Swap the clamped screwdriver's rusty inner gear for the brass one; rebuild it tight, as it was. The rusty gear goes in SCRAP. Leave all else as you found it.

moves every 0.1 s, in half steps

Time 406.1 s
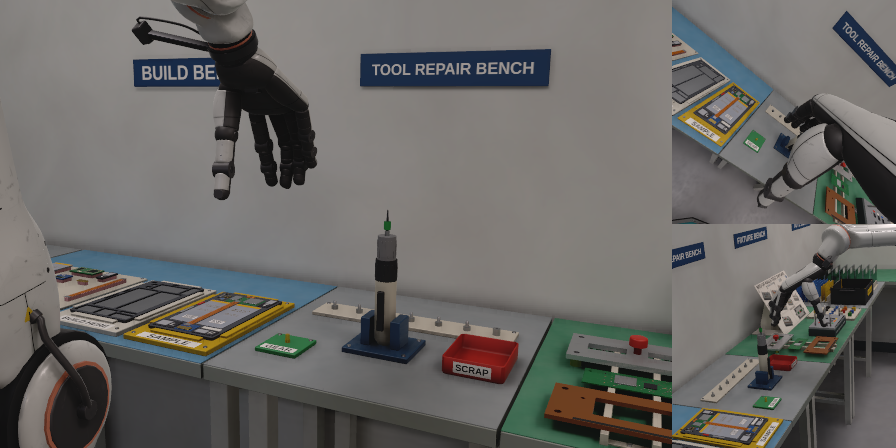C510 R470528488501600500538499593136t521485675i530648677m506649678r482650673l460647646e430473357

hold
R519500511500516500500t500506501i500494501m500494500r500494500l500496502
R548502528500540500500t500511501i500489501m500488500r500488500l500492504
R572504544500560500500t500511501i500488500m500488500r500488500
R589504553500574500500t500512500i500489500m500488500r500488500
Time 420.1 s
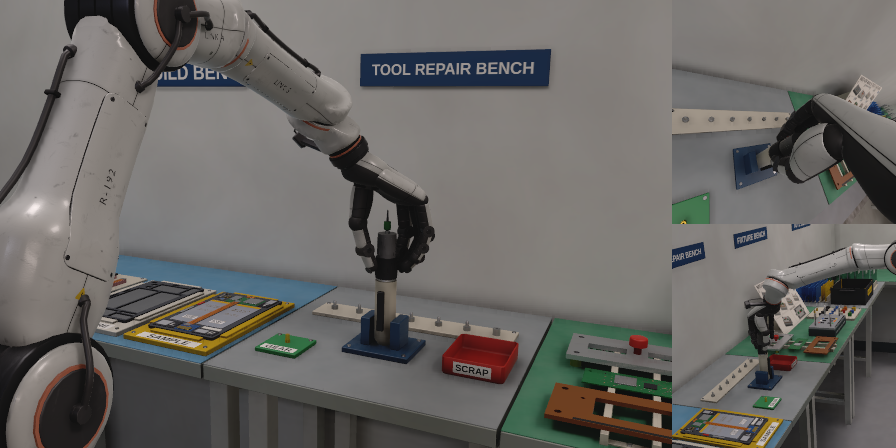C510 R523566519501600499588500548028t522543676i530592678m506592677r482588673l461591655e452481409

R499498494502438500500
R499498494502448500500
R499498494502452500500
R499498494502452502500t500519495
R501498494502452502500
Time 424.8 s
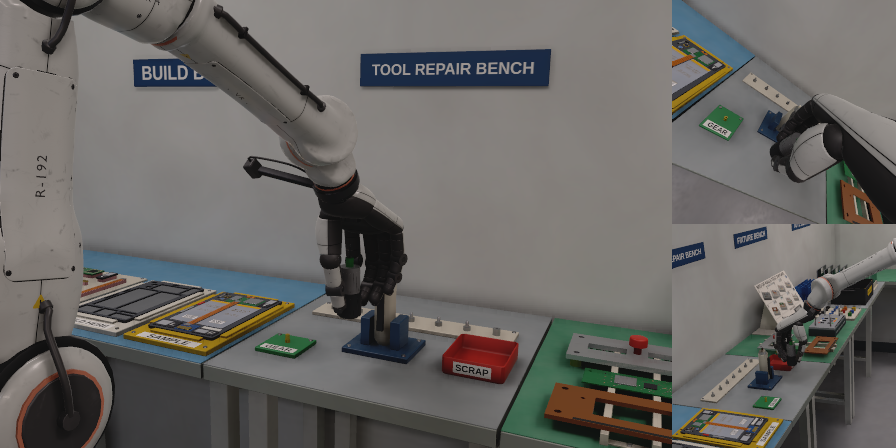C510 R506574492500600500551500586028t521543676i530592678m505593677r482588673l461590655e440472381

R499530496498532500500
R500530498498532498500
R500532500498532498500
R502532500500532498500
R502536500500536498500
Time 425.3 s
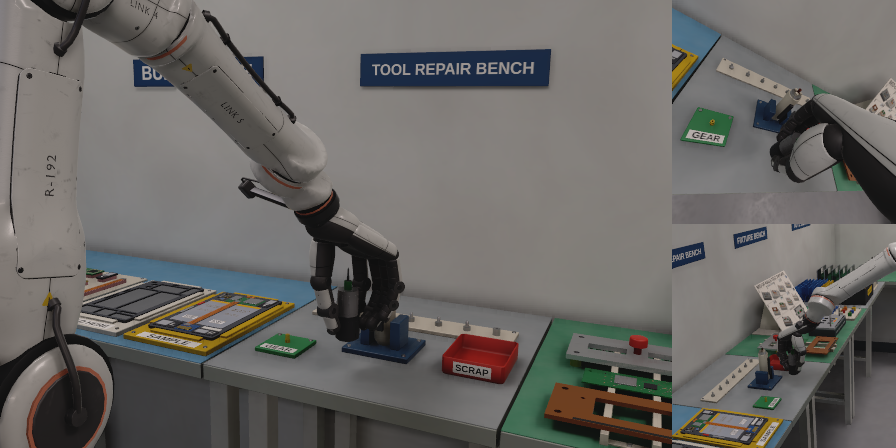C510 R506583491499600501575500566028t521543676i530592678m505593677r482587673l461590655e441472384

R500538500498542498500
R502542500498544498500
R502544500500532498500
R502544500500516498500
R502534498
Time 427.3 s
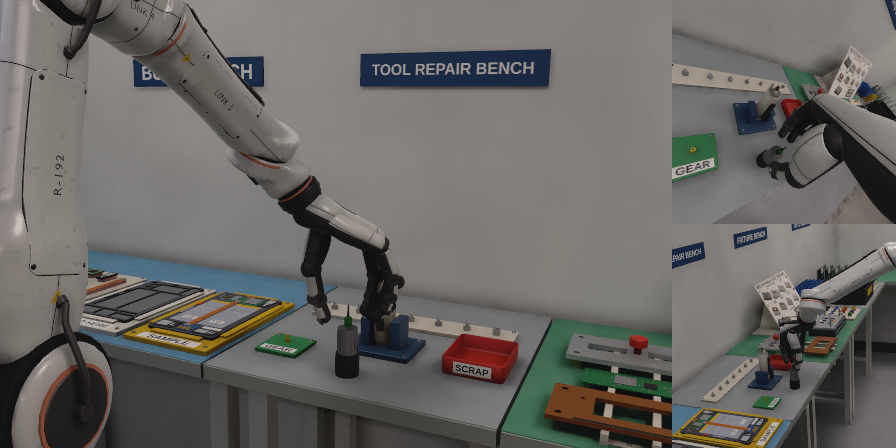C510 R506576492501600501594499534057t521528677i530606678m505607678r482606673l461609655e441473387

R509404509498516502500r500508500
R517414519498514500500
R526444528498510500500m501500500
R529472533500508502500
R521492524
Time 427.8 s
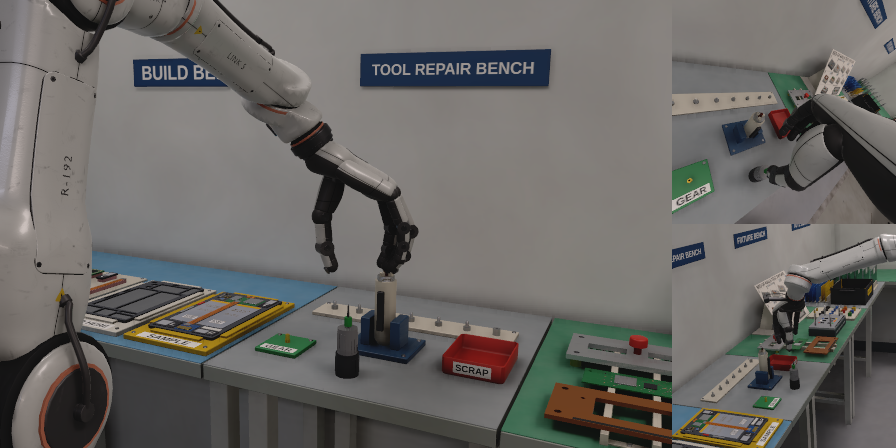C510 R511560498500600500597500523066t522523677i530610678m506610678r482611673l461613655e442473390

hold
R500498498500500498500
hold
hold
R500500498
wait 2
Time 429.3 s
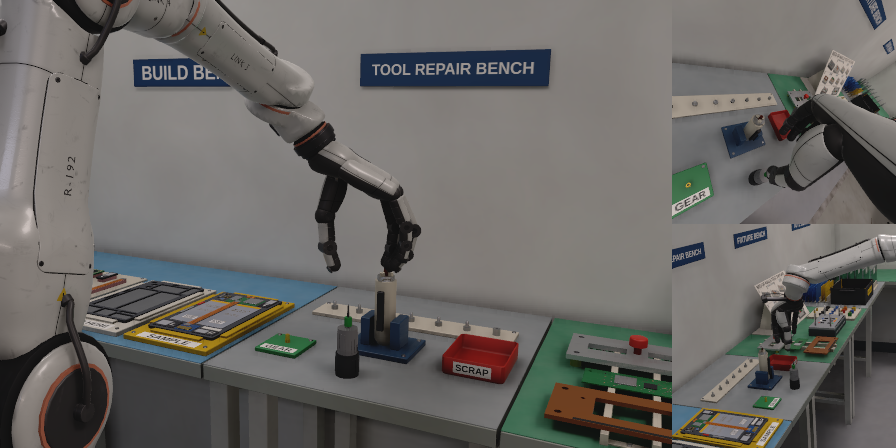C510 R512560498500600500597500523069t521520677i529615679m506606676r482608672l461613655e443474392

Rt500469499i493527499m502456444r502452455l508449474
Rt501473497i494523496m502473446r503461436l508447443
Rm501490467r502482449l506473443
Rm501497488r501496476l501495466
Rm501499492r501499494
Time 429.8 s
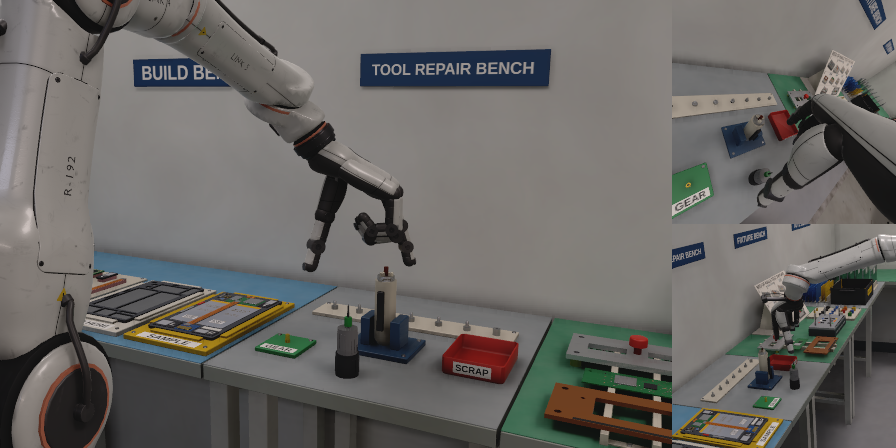C510 R512560498500600500597500523098t521485675i521648676m508561612r486556600l470554592e443474392

Rm500500494r500500497l501500497
Rm500501496r500500497l501500497
R502498500t500508501i500490502r500501495l500501495
R507498507496502499500t500513501i500484502
R510500516490506498500t500515501i500484501
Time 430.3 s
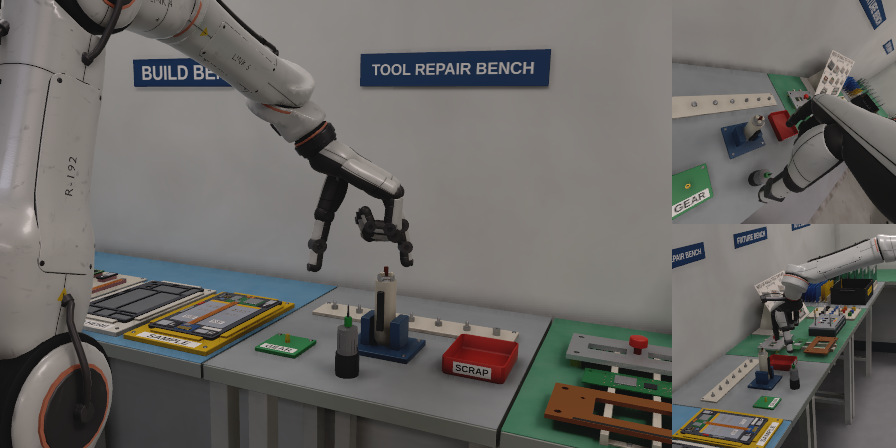C510 R513560499500600499597500523086t522493677i521637678m509562605r486557594l470555585e443474393

R513500522488506498500t500512500i500488500
R514500525486506498500t500512500i500488500
R516500527484508497500t500513500i500488500
R517502531482508497500t500512500i500488499
R521502536482508497500t500510500i500488491
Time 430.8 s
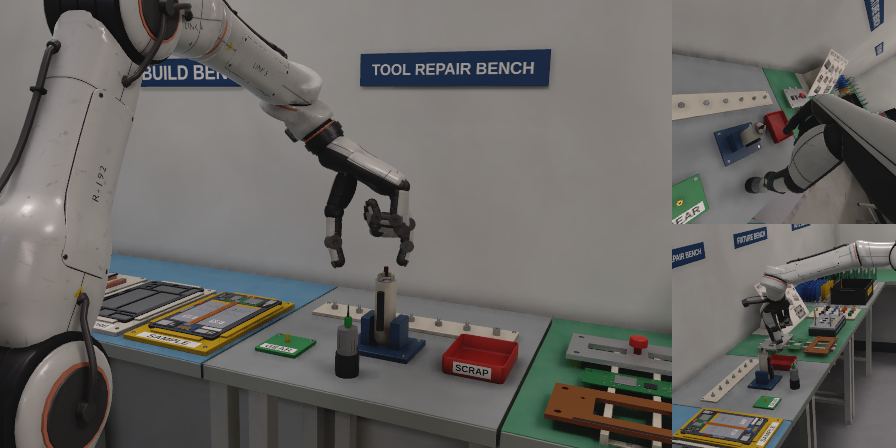C510 R517560506502599485599501516054t522514677i521616678m509562605r486557594l470556585e448480409

R521502536482510497500t500509495i501488483
R521502536480510497500t500509489i502489481
R519506533480508497500t500509484i501497491
R518510529482508497500t500504491i501497496
R516514525484508497500t501505489
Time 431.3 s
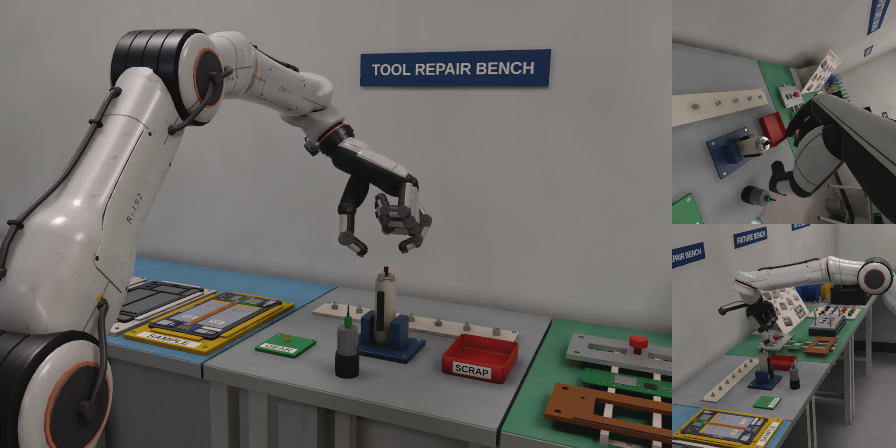C510 R523562514501594467600501506032t522528662i523601658m509562605r486557594l470556585e455496431

R511518518486506498500t500503498i500499500
R506520511490504498500t500500499i500500499
R503518505t501502498i500499499
R502514498t501505499i501494498m500500498r500500498l500500498
R501510496500500498500t501503496i499500500m500499500r500501500l501500500
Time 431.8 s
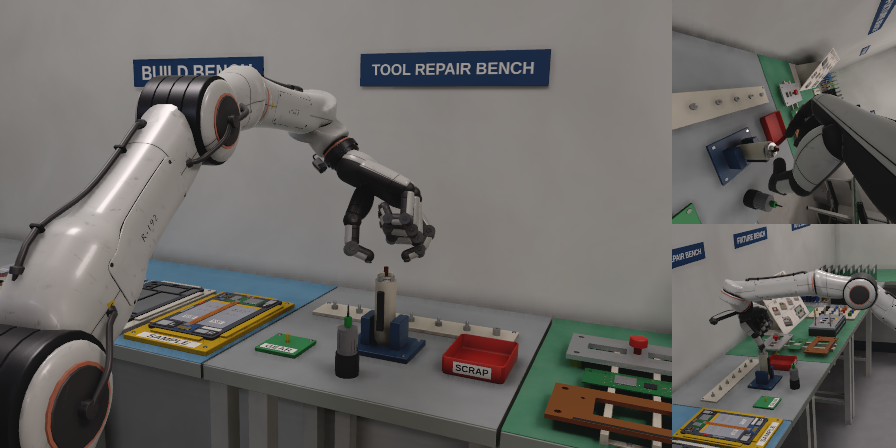C510 R525567517501592460600500503026t523533657i524598656m509562605r486557593l470556584e457505439

R500508498t500502498i500498500m500500499r500501500l501500500
Rt500499498i500503501m500500501r500500501l500500501
hold
hold
hold
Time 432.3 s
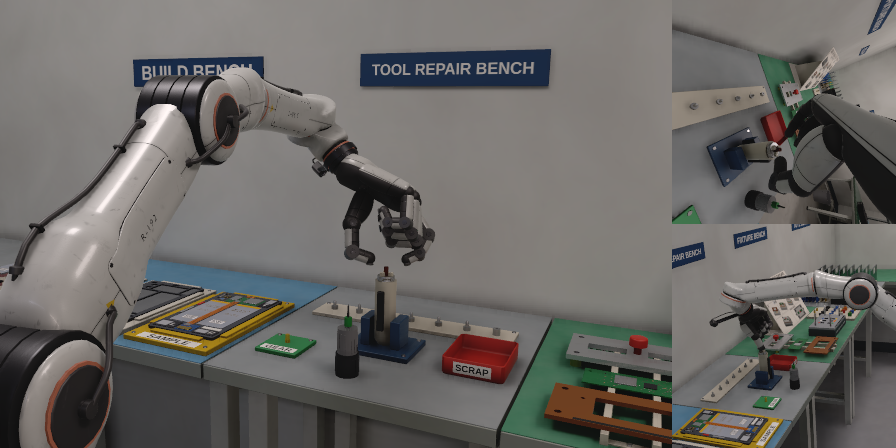C510 R525568517501592460600500502026t523534654i524599657m509562605r486557594l470556585e457505439

R500502498t501506500i500496500
R500508498t501507500i500495500
R501508496i500495500
R501504496i501495500
Ri501495500
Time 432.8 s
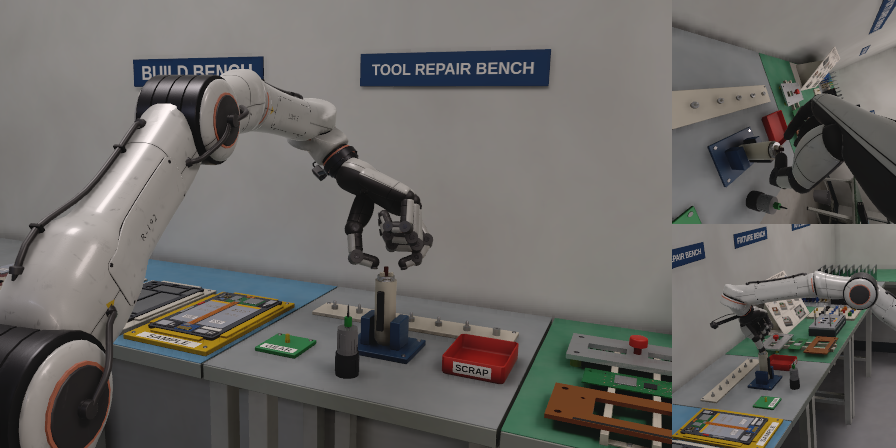C510 R525570517501592460600500502015t524541654i525592657m509562605r486557594l470556585e457505439

Rt500501500i501495500
Rt500502500i500495500
Rt500503500i500495500
Rt500504500i500495500
Rt500504500i501495500
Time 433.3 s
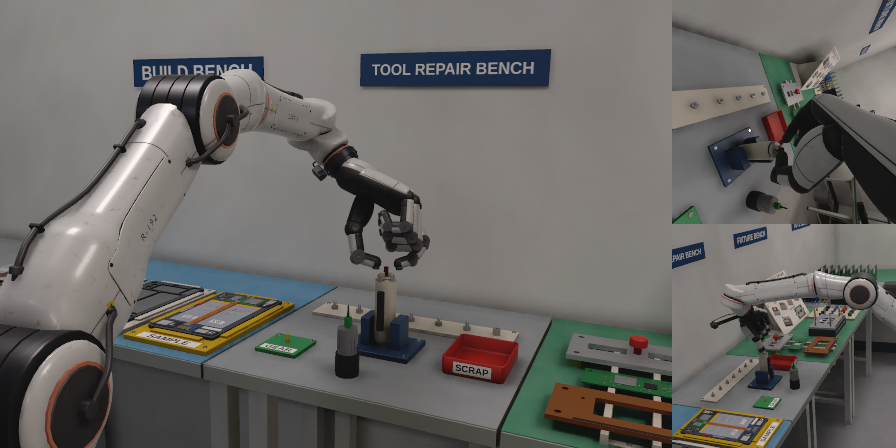C510 R525570517501592460600500502008t524544655i525585657m509562605r486557594l470556585e457505439

Rt500504500i501495500
Rt500503500i501494500
Rt500504500i500494500
Rt500504500i500494500
Rt500504500i501495500
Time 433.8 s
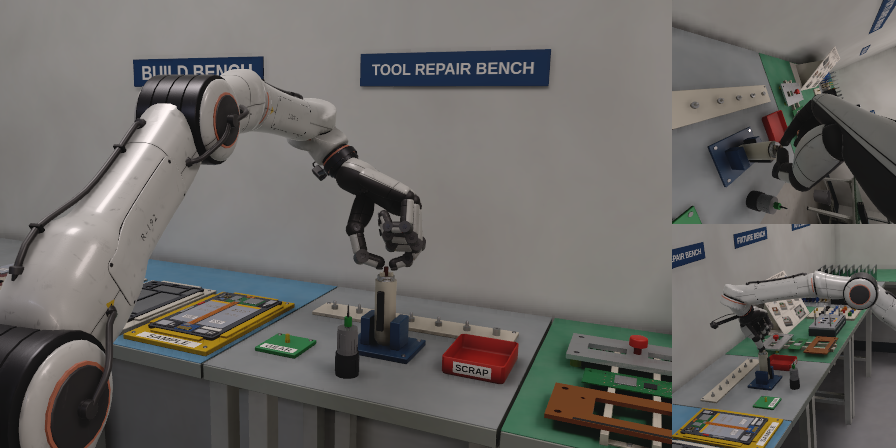C510 R525570517501592460600500502000t524550655i526577658m509562605r486557594l470556585e457505439

Rt500504500
Rt500505500i500498499
Rt500500499
Rt500502498i500497498m500500499r500500499l501500499
Rt501503498i501495498m500499495r500500496l501500496
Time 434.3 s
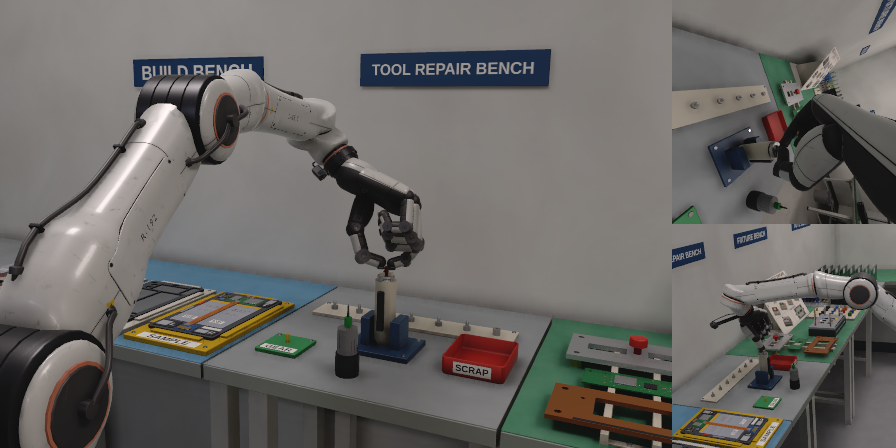C510 R525570517501592460600500502000t524552654i527574657m509562604r486557593l470556584e457505439

Ri501496498r500500496
Rm500500495r500500496l501501496
R500498498t500504498m500500495r500500496l501501496
R500492498r500500496
R500486498m500500496r500501496l500501497
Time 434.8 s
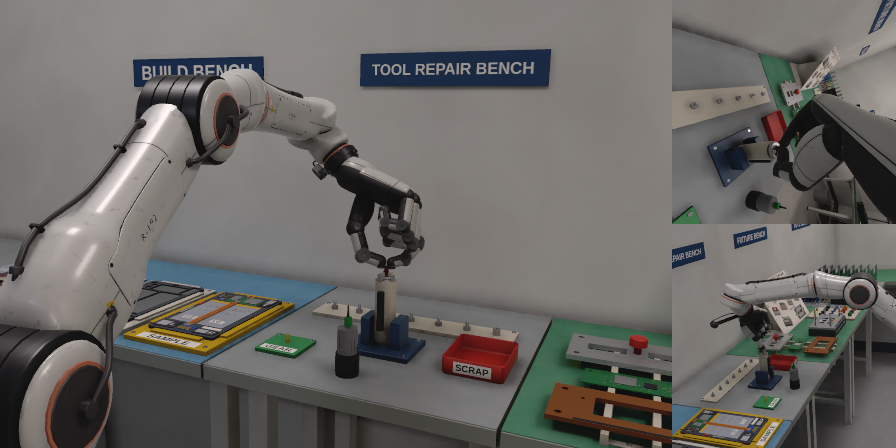C510 R525569517501592460600500502000t524552655i527574657m509561596r486557586l470557578e457505439

R500478498
R503476496m500501497r499501497l500501497
R520476489502496502500
R544478479506492503500m500502498r499502498l500501498
R574484465512488502500
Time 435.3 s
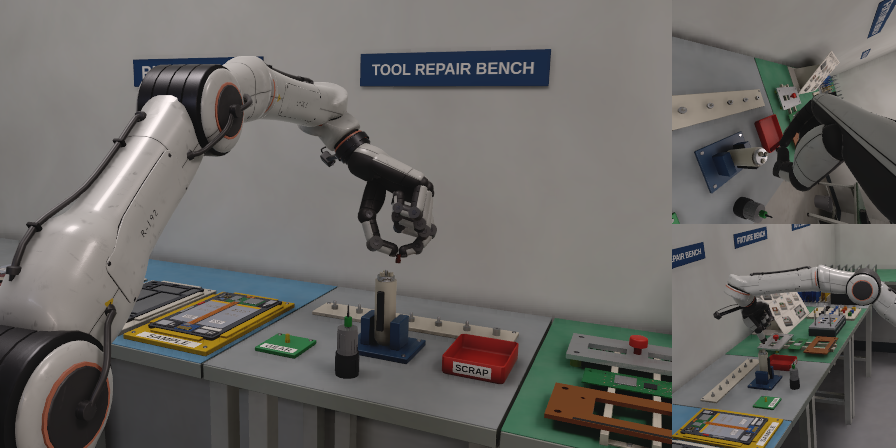C510 R532564514502593462600501507000t524552655i527574657m509563592r486559582l469559574e459503436

R596494455516484503500
R607502450517480505500
R607512450518480503500
R598538455520480503500
R583566461520480503500
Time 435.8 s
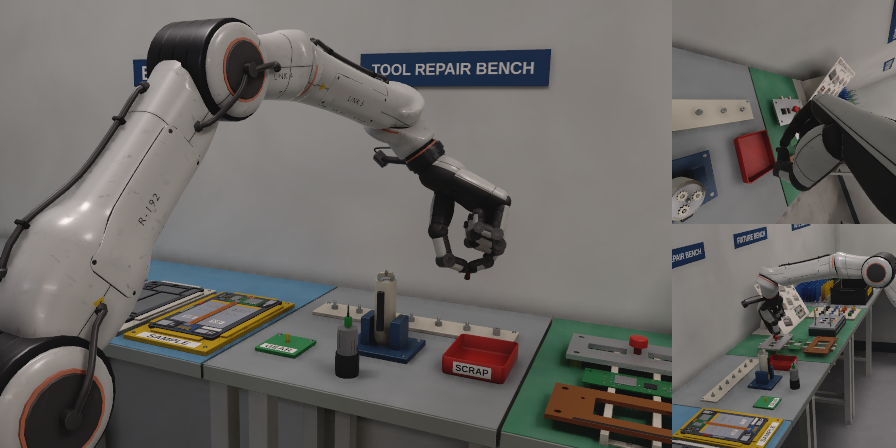C510 R559570502503597477597503525000t524552655i527574657m509564592r486559582l469559574e467492421

R553590472520480501500
R525602482520480501500
R508594489516484501500
R501570494514488500500
R496538497
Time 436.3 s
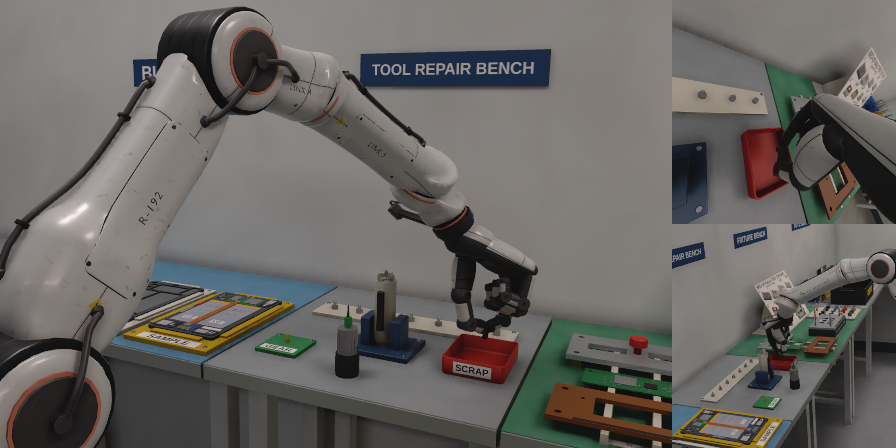C510 R565593499504599490592500540000t524552655i527574657m509564592r486559582l469559574e471491415

hold
hold
hold
R498500500
hold
hold
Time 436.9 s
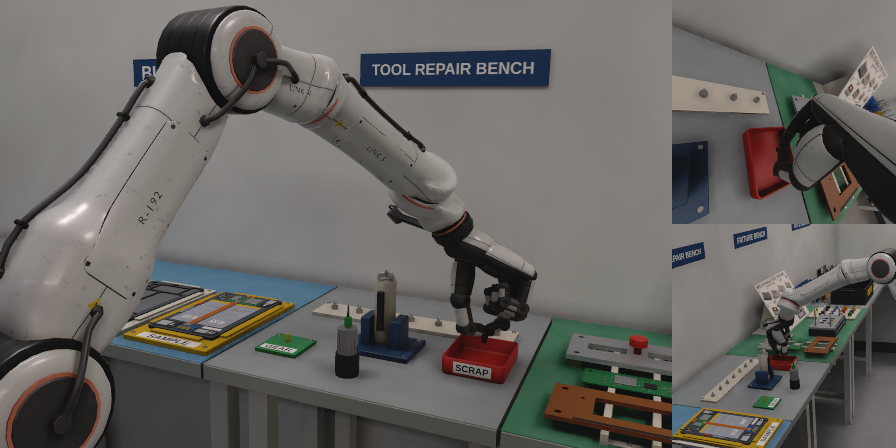C510 R565594500504600491592500540000t524552655i527574657m509564592r486559582l469559574e471490415

R498498500
hold
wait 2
R498518498
R499536496
R499540496
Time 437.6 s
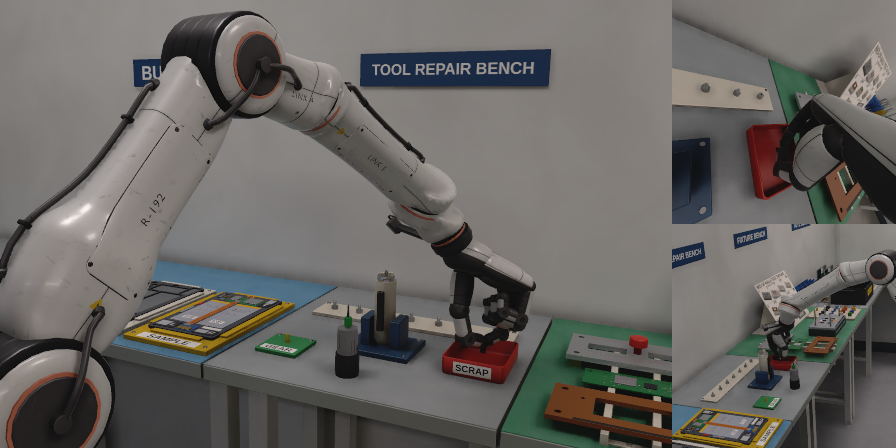C510 R565599500504600491592500539000t524552655i527574657m509564592r486559582l469559574e471491416

R501530496
R498516498
hold
R498498500
hold
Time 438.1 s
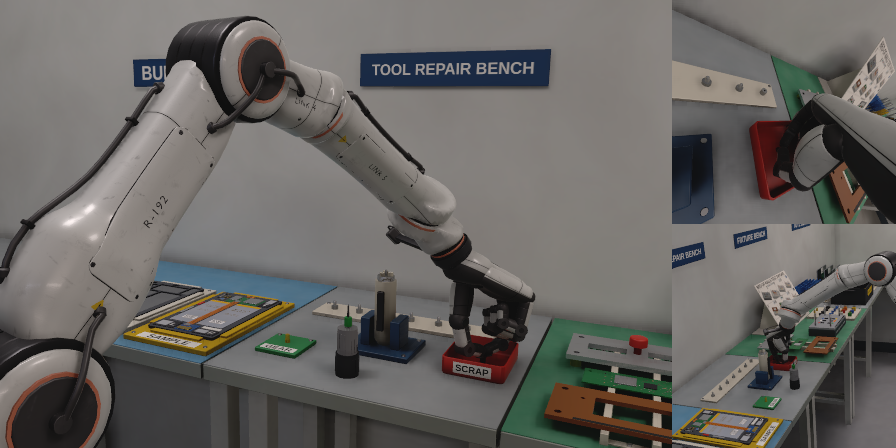C510 R565602499504600491592500540000t524552655i527574657m509564592r486559582l469559574e472493417

Rt500503499i500497499
Rt500501500i500499500
R500498498500502500500t500499500i500501500
Rt500498500i500502500
R498492498t500497500i500503500
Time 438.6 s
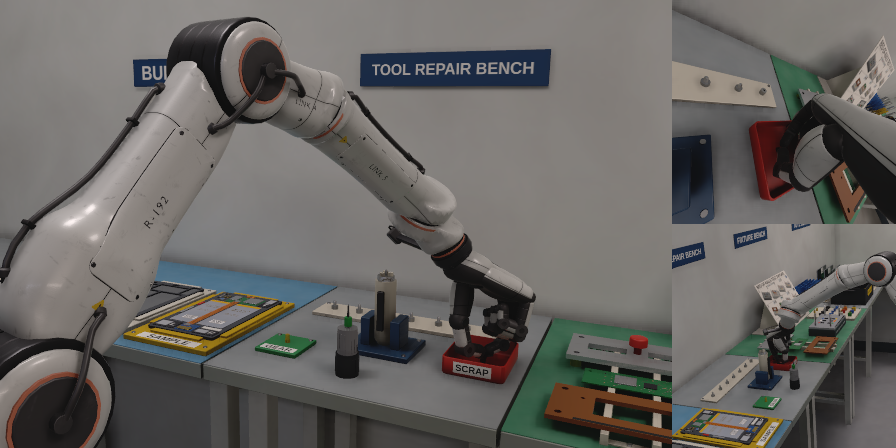C510 R565602499504600491592500539000t524551655i527575657m509564592r486559582l469559574e472493417

R498466498t500495500i499508500m500500503r500499503l500499502
R498434500t500491500i498513500r500500505l500500504
R500406500496504497500t500487500i498516500m500497507r500499505l501498507
R498390502492508499500t499485503i498516500m500499505l500499504
R489382504492508499500t499491500m500500508r500500503l500500502
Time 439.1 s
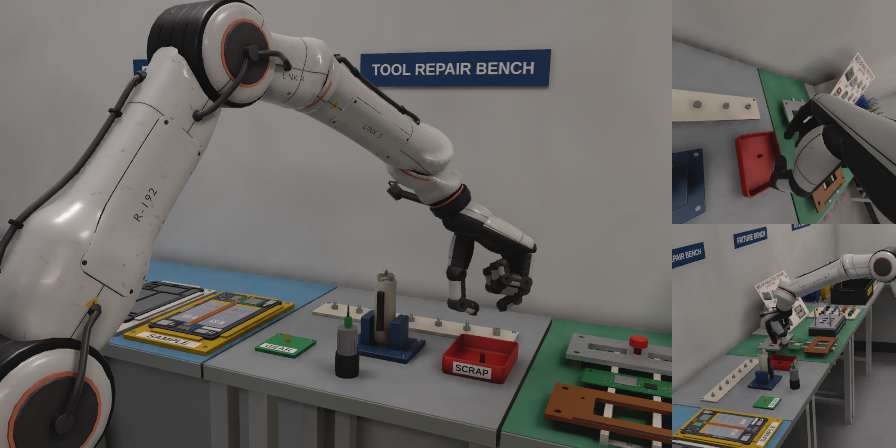C510 R564580500505599488594500535024t523534656i524597657m509562599r486558588l469557580e469489414

R479384505492508499500t500497499m500500507r500500503l500500502
R456394509492508499500t500501498r500500503
R435408514492508499500r500500503l501500502
R410432520490506498500r500500503l501499502
R395456522490508498500
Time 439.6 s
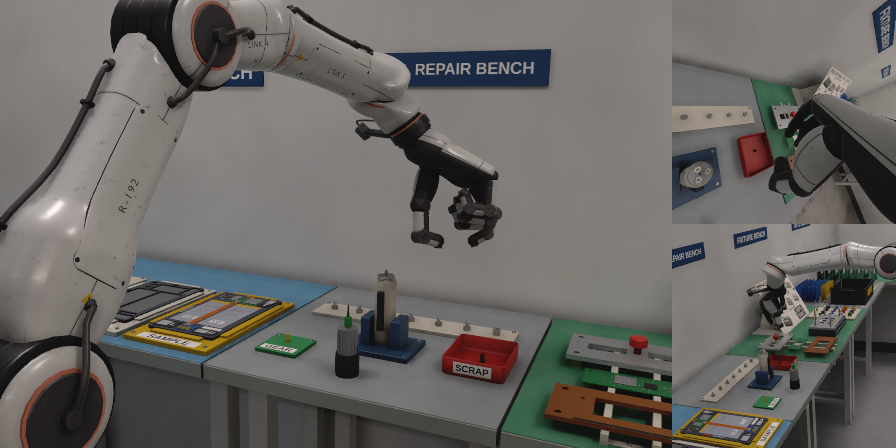C510 R548556504506598482596500529026t523533654i524599657m509561605r486558593l470556583e461485413

R387478525490508500500i500500499r500499502
R382492526490508500500l501499501
R384500526490508500500
R383502524490508500500
R383502524492508501500
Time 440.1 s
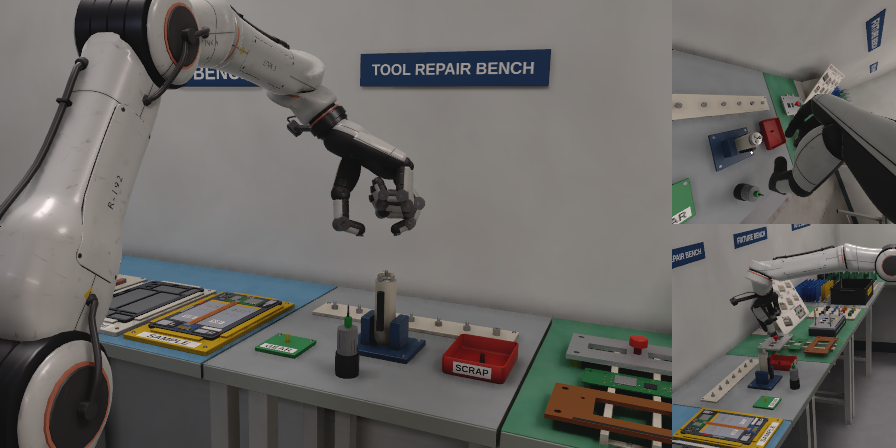C510 R517554511505596474598500521026t523534654i524599656m509561605r486557594l470555585e450485417

R383504524492508501500
R385516524490508500500
R393536524490508500500
R407560522492508501500
R423584516492508501500
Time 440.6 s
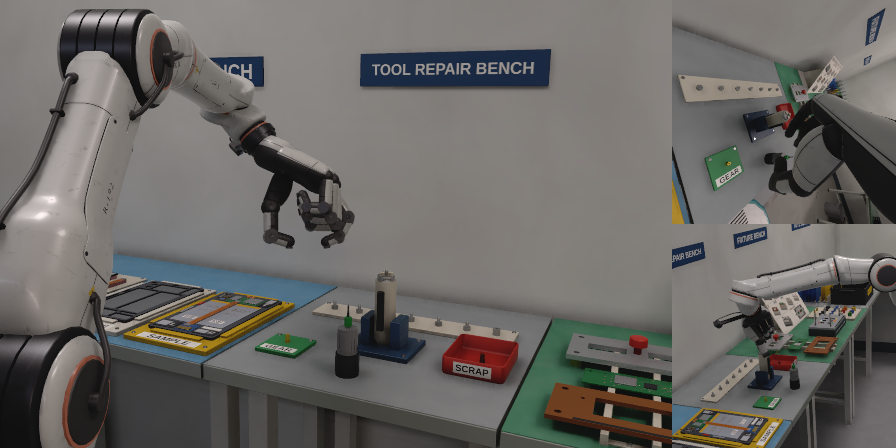C510 R488564518504594467599500513026t523534654i524599656m509561605r486557594l470555585e442489426

R448602510492508499500
R471610505492508499500
R486614502492506501500
R496606499494506501500
R500586498
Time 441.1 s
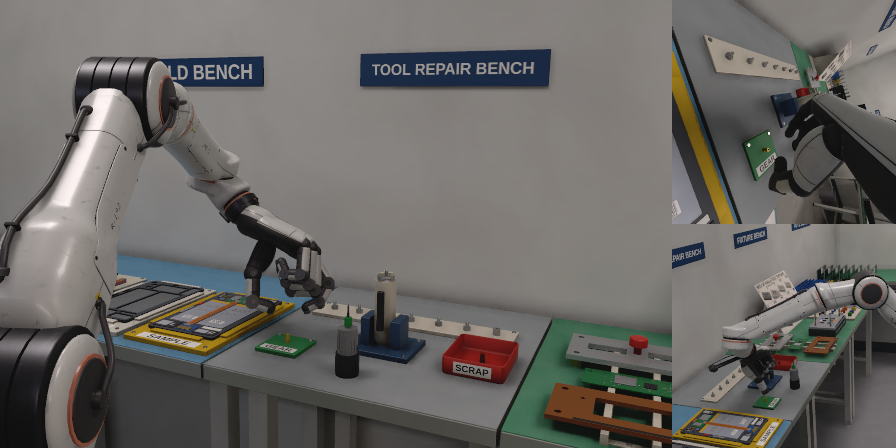C510 R482594519503591459600500506026t523534654i524599656m509561605r486557594l470555585e439501439

R502560498500502500500
R500530498
hold
hold
hold
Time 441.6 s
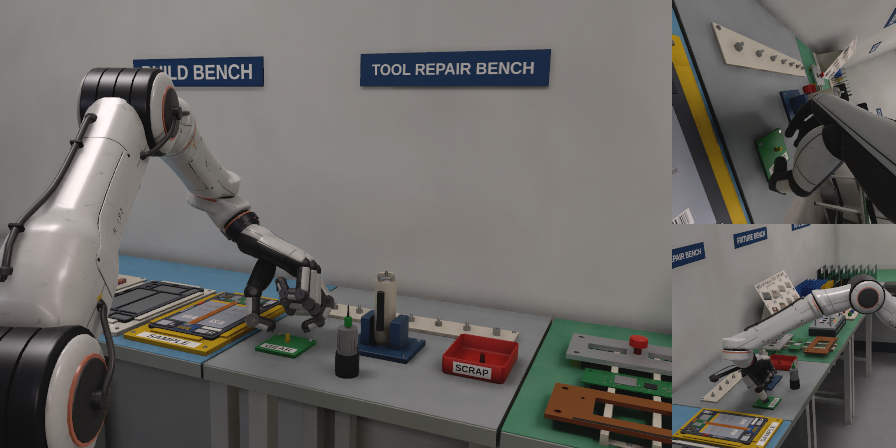C510 R482600519502592460600500506026t523534654i524599656m509561605r486557594l470555585e440504441

hold
hold
R503498496
R505496497
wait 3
R501504496t501506500i500496500
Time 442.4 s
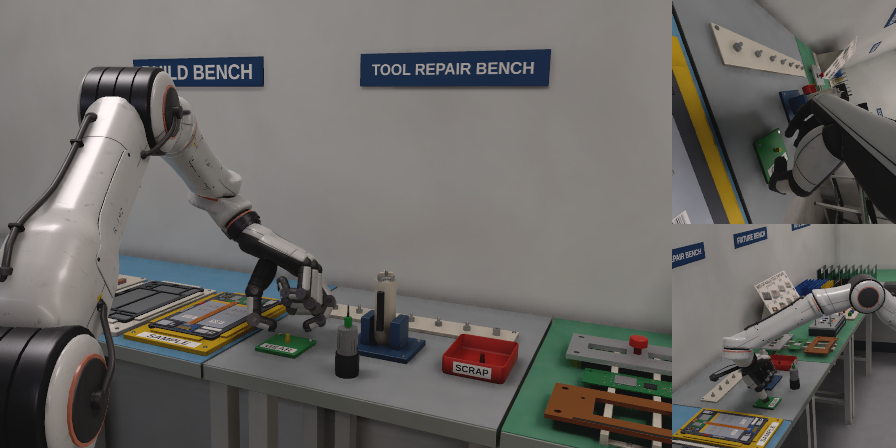C510 R482599519502592460600500506025t523534654i524599656m509561605r486557594l470555585e440503441

R499510496
R501510496t501505500i500496500
R500504498i500496500
Ri500496500
Rt500502500i500496500
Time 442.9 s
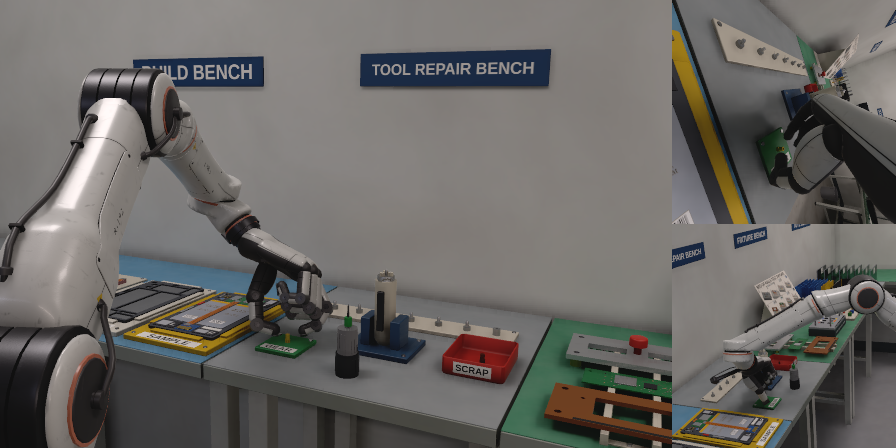C510 R482601519502591460600500506015t524540654i524592656m509561605r486557594l470555585e440504441

Rt500503500i500496500
Rt500503500i500495500
Rt500503500i501495500
Rt500503500i501495500
Rt500503500i501495500
